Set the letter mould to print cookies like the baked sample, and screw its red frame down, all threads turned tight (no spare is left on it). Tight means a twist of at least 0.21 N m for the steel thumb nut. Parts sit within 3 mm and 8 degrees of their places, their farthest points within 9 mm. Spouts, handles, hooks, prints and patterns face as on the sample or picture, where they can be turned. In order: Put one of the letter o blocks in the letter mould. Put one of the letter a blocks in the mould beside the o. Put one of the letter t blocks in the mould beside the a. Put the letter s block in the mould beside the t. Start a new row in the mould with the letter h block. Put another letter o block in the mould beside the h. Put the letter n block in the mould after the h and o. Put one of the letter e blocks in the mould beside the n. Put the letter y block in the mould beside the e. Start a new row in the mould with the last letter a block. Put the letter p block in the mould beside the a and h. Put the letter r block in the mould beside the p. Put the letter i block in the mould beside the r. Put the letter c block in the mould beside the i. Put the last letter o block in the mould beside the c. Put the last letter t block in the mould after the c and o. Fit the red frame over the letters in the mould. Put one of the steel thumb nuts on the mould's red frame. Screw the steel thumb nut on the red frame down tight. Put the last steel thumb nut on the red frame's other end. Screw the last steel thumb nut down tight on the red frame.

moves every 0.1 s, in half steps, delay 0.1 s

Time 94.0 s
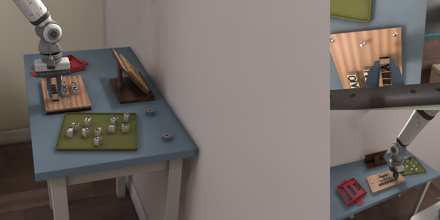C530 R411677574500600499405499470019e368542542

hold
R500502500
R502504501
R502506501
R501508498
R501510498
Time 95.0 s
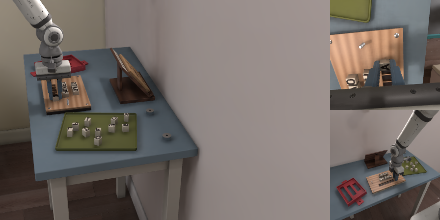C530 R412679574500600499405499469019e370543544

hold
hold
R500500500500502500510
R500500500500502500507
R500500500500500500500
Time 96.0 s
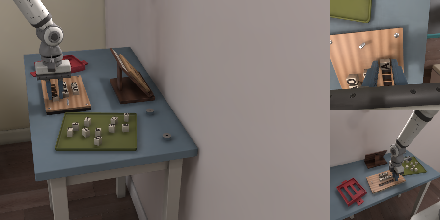C530 R412679573499600499405499470026e369543543

R509466484500504500500
R522470465500508500500
R538478441500512500500
R551488418500514500500
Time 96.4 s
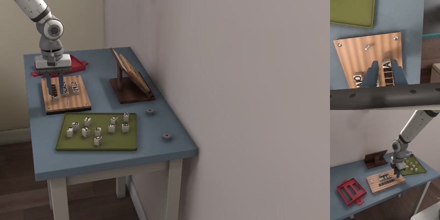C530 R414672570500600500404499473026e366540538

R561496402500518500500
R565500395498520499500
R562506398498520499500
R556512409498518499500
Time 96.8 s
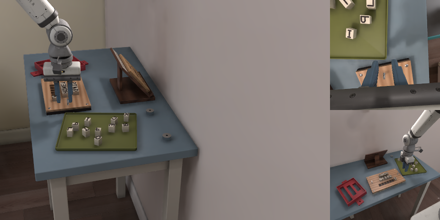C530 R426670551499600500401499485026e370540530

R543516430498514499500
R529520455498508499500
R514520475
R507514490
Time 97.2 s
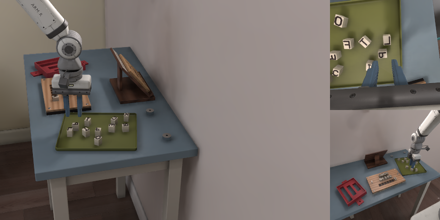C530 R435674535499600500400499495026e377543525

R501508498
hold
hold
hold
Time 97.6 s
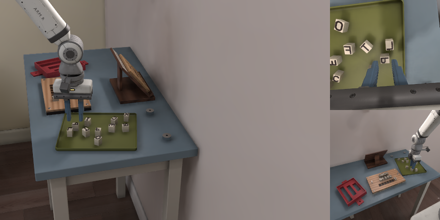C530 R436676534499600499400499495026e379544525

R501508498500502500500
R501518498500504500500
R500522500
R500522500
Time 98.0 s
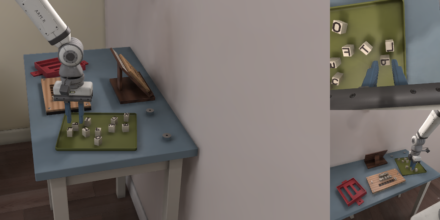C530 R436678534499600499400499497026e381545525

R500516500
R500512500
hold
hold
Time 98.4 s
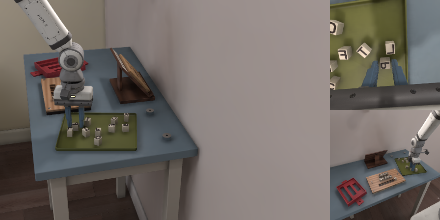C530 R436682534499600499400499497026e384546526

R500500500500500500486
hold
hold
hold
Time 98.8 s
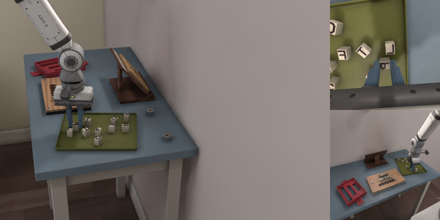C530 R436682534499600499400499497019e384547526

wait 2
R500490500500500500490
R500480500
R497468501
R493460508500498500500
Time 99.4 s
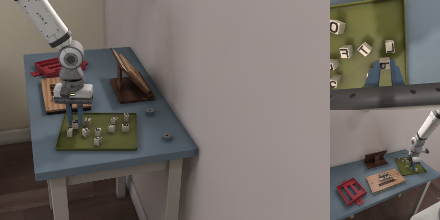C530 R436680534499600499400499497019e382546526

R483454526500494500500
R472458550500490500500
R457470577500486500500
R444482598502484501500
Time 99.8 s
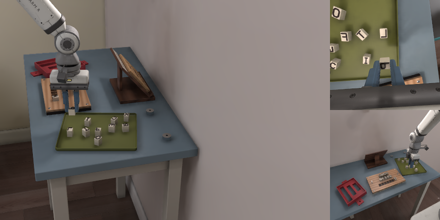C530 R432670542500600499400500492019e374542527

R436492610502480501500
R433498613502480501500
R436504608501480503500
R444508598501482503500
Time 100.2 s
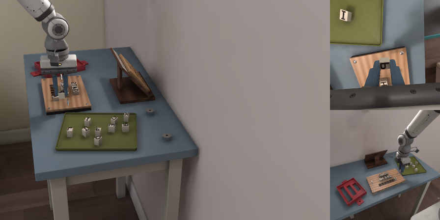C530 R418669564500600499402500478019e366539534

R457516575502486501500
R472524550502492501500
R485528527502496501500
R494528511
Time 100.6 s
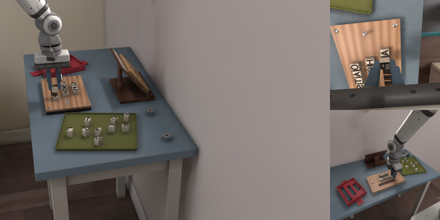C530 R411672578500600499405499470019e364541542

R499522502
R501516498
hold
R500502500
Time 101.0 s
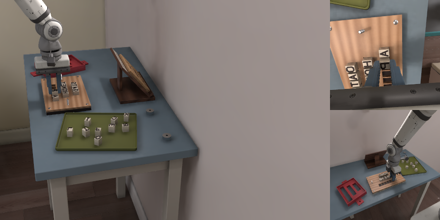C530 R410677579499600500405499469019e367542545

hold
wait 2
R500502500502500501500
R498506499504498501500
R499510497504498501500
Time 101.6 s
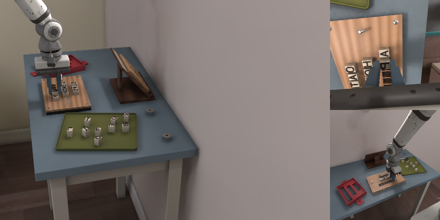C530 R410677579499600500405499469019e368543545

R501510498
R500510500
R500508500
R500506500
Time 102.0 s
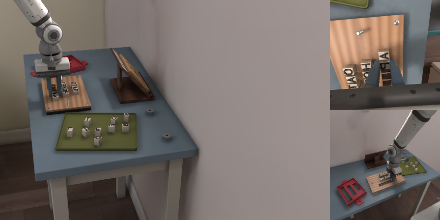C530 R410679579499600502405499468019e369543545

hold
hold
R500500500
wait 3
R500500500500500500510
R500500500500500500507
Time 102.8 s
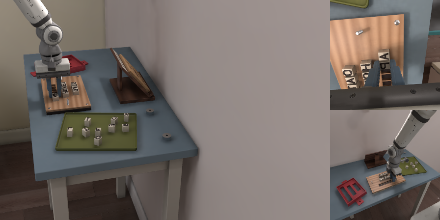C530 R410680579499600502405499468019e370544545

hold
hold
R500496500
R500490500
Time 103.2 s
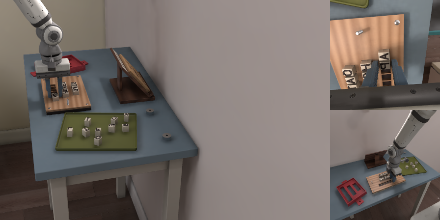C530 R410680579499600502405499468026e370544546

R500482500
R503472497
R513466492500502500500
R532466479
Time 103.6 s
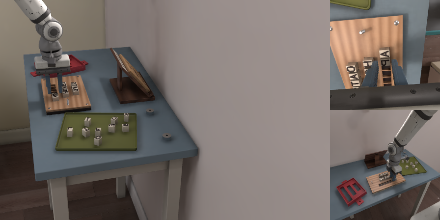C530 R411675578499600502405499468026e367542544

R556474463500502500500
R580486446500504500500
R599496433498504499500
R610500426498504499500
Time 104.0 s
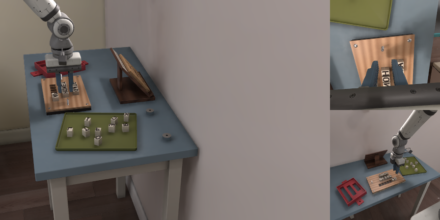C530 R424671569499600502404499471026e369542539

R612500424498504499500
R613500422498506499500
R613500422496506499500
R615502423
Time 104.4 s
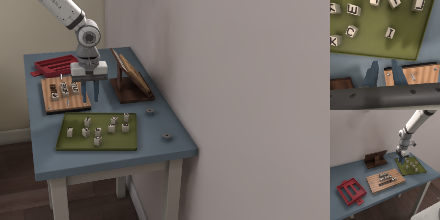C530 R448670553498600501403499474026e382547534

R609504428499504497500
R596510436499506497500
R577514449
R553518466498502499500
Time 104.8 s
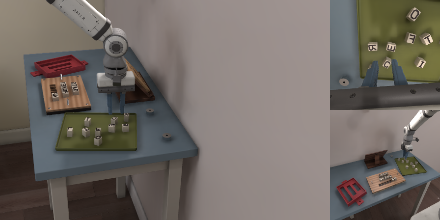C530 R469672539499600500403499477026e396555528

R529520480
R511516491
R503510499
hold
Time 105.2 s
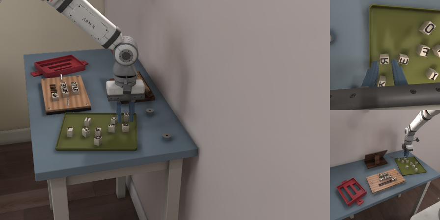C530 R475676535499600500402499478026e402560526

hold
hold
R499508502
R499516502
R499522502
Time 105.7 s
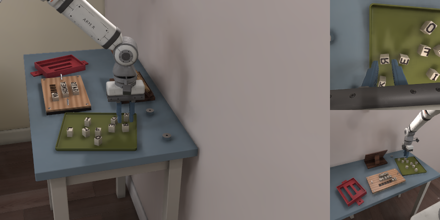C530 R475676535499600500402499478026e403561526

R500522500
R500518500
R500512500
hold
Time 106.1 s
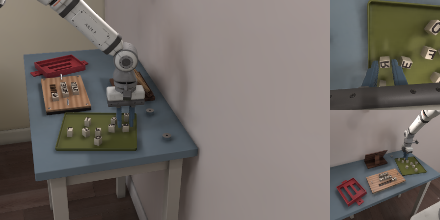C530 R475681536499600500402499478026e405563527

hold
R500500500500502500486
hold
hold
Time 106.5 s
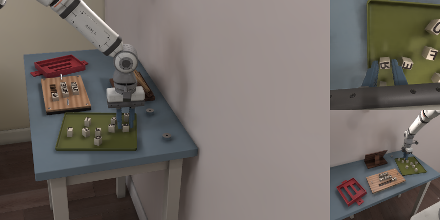C530 R475682536499600500402499479022e405563527

hold
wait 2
R498490499500500500490
R498480499
R497468501
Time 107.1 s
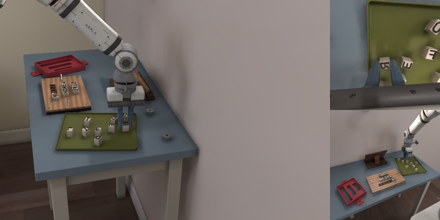C530 R475680536499600500402499479019e405563527

R492458506
R473456519500498500500
R454458534
R429468553500496500500
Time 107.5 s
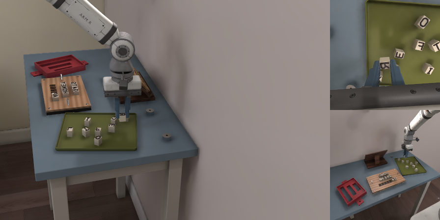C530 R473673537499600500402499478019e400558527

R407480567500496500500
R394492576500496500500
R391498579499496502500
R390500581499494502500
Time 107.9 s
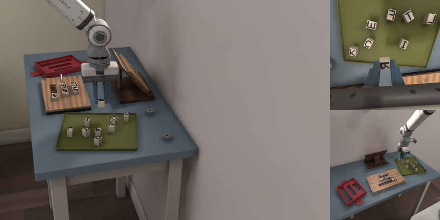C530 R451669552500600499403500475019e386549532

R389500580
R389500580502496501500
R391500579502494501500
R397504574
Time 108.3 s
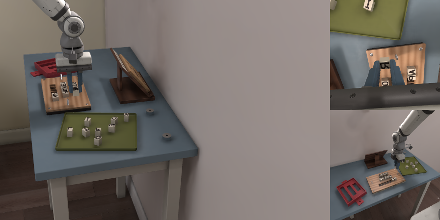C530 R428669569500600499404500472019e373543538

R407508567501496503500
R429516551
R453522535
R477528520
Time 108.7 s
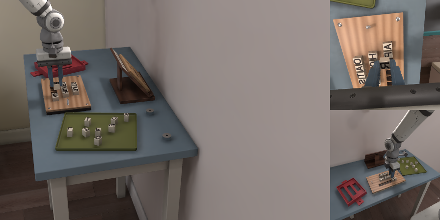C530 R410671582500600499405499469019e364541543

R493528508500498500500
R499522502
R500516500
hold
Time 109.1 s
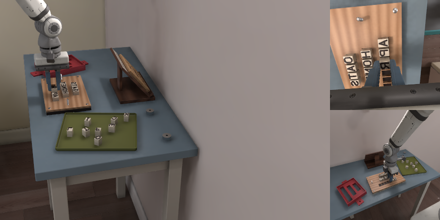C530 R408676584499600499405499468019e366543547

hold
hold
R500502500
R500504500
R501508498500502500500
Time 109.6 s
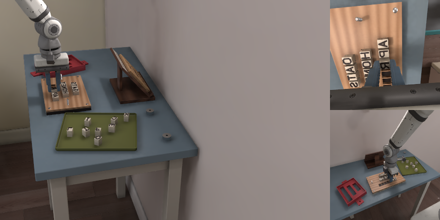C530 R408677583499600499405499468019e367543547

R501510498
R500510500
R500508500
R500506500
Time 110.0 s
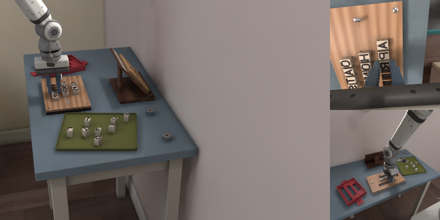C530 R408679583499600499405499469019e368544548

hold
hold
R500502500500500500510
R500502500500500500507
hold
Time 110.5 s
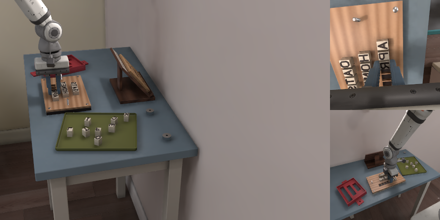C530 R408680583499600499405499469019e369544548

hold
R500498500
R500492500
R500482500
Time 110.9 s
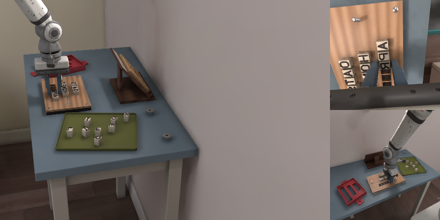C530 R408680583499600499405499469026e369544549

R503472499500498500500
R506466494500494500500
R517468478500484500500
R531472462500472500500
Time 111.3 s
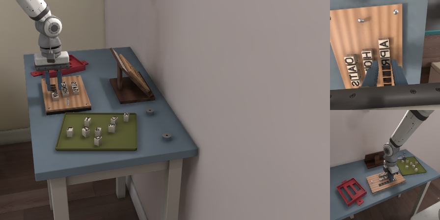C530 R409676583499600499405499468026e366542546

R548482440500458500500
R563492426500446500500
R573498416500438500500
R574500412500434500500
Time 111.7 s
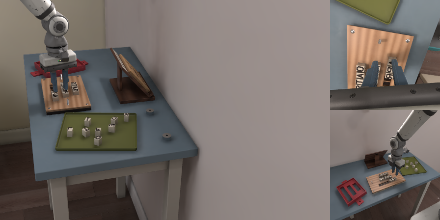C530 R419671571499600500419499442026e368541539

R575500410498432499500
R575502410498432499500
R568510419498440499500
R555516432500450500500
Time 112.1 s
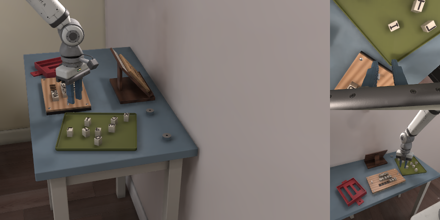C530 R434671553499600500456499410026e376543532

R540518454501464498500
R524520472499478497500
R511516487498490499500
R503512497
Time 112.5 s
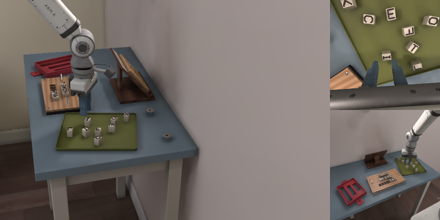C530 R443674542499600500482500402026e383546528

R502506501
hold
hold
hold
R498508499
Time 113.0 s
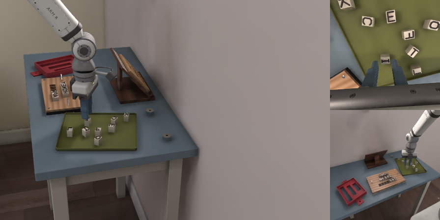C530 R444676541499600500484499401026e384547529

R496516499
R499522497
R501522498
R500516500
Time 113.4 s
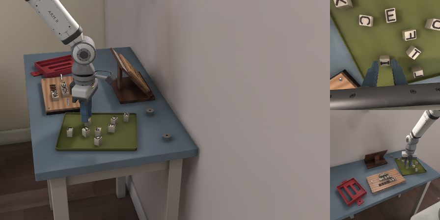C530 R444680541499600500484499401026e386548529

R500510500
hold
R500502500
R500500500500500500486
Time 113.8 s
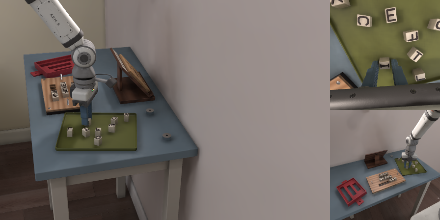C530 R444681541499600500484499401026e388549529

hold
hold
hold
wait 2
R500492500500500500490
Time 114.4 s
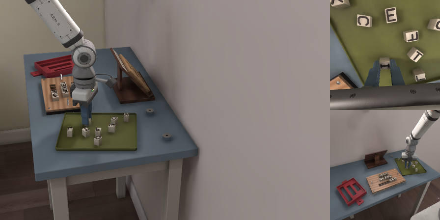C530 R444682541499600500484499401019e388549529

R497480501
R497468503500502500500
R494458506500504500500
R483456522500514500500
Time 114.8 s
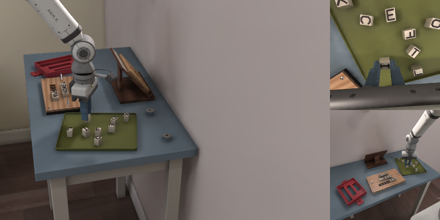C530 R443677542499600500483499402019e385548529

R468458540500526500500
R451470562500540500500
R437482579500552500500
R430492589500560500500
